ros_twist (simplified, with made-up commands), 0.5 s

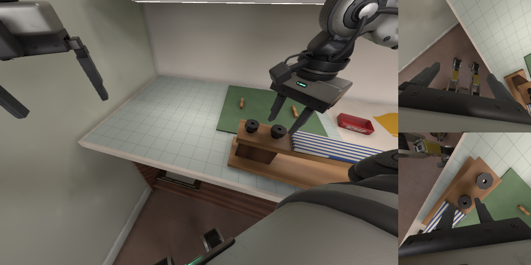R 244 -330 174, 0 0 -100, 99 14 0, 46. L 393 91 269, 0 0 -100, 0 -100 0, 110. Base. Camera 112 -35 396, 62 -30 -72, -43 -90 0

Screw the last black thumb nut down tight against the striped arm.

right_twist: {linear: {x: -0.010, y: 0.081, z: 0.056}, angular: {x: 0.00, y: 0.00, z: 0.00}}
right_gripper: {position: 0.046}
left_twist: {linear: {x: 0.000, y: 0.000, z: 0.000}, angular: {x: 0.00, y: 0.00, z: 0.00}}
left_gripper: {position: 0.110}
cmd_vel: {linear: {x: 0.000, y: 0.000}, angular: {z: 0.000}}
